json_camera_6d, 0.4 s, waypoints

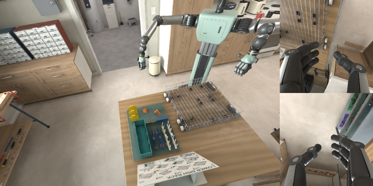R 10 -285 1404, -8 71 70, 54 62 -57, 24, tips 0 -22 145, 23 20 147, 0 20 147, -23 20 147. L 809 -161 992, -6 82 57, 96 -12 26, 35, tips 0 27 145, 23 -26 146, 0 -26 146, -23 -26 147. Base. Camera 1014, -10 -66 -75
{"right": {"position": [0.010, -0.285, 1.404], "rotation": [0.837, -0.336, 0.432, 0.541, 0.620, -0.568], "gripper": 0.024, "thumb": [0.000, -0.022, 0.145], "index": [0.023, 0.020, 0.147], "middle": [0.000, 0.020, 0.147], "ring": [-0.023, 0.020, 0.147]}, "left": {"position": [0.809, -0.161, 0.992], "rotation": [-0.282, -0.559, 0.780, 0.958, -0.115, 0.264], "gripper": 0.035, "thumb": [0.000, 0.027, 0.145], "index": [0.023, -0.026, 0.146], "middle": [0.000, -0.026, 0.146], "ring": [-0.023, -0.026, 0.147]}, "base": [0.000, 0.000, 0.000]}

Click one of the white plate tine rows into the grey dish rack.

{"right": {"position": [0.012, -0.285, 1.403], "rotation": [0.837, -0.336, 0.432, 0.542, 0.620, -0.567], "gripper": 0.024, "thumb": [0.000, -0.021, 0.145], "index": [0.023, 0.020, 0.147], "middle": [0.000, 0.020, 0.147], "ring": [-0.023, 0.020, 0.147]}, "left": {"position": [0.810, -0.160, 0.992], "rotation": [-0.282, -0.559, 0.780, 0.958, -0.115, 0.263], "gripper": 0.036, "thumb": [0.000, 0.028, 0.145], "index": [0.023, -0.026, 0.146], "middle": [0.000, -0.026, 0.146], "ring": [-0.023, -0.026, 0.147]}, "base": [0.006, -0.022, 0.058]}
